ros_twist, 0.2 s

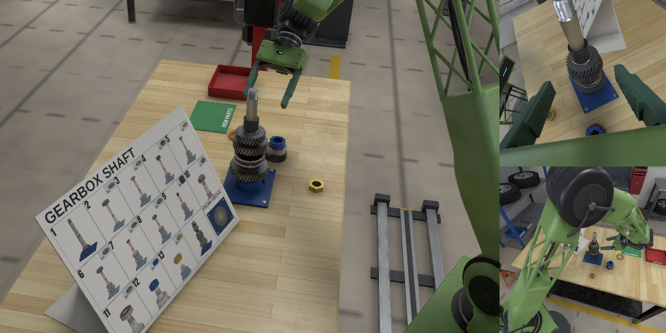R 701 -24 1092, -22 78 -58, 96 27 0, 86. Base. Camera -21 924 1772, 50 -63 -60, -76 -65 4

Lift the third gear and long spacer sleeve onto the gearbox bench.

twist: {linear: {x: -0.045, y: 0.170, z: -0.096}, angular: {x: 0.12, y: 0.04, z: 0.01}}
gripper: {position: 0.086}
cmd_vel: {linear: {x: 0.000, y: 0.000}, angular: {z: 0.00}}
